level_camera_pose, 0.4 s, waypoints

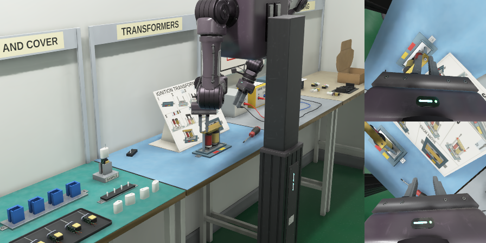R 261 611 2298, -41 91 -10, -22 0 97, 40. L 86 656 2037, 0 100 0, -100 0 3, 16. Base. Camera 774, 0 29 96, 100 1 0
R565653824459591490478500597040 L521664759500600500400500503016 B500500500

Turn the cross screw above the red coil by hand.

L521664759500600500400500503000
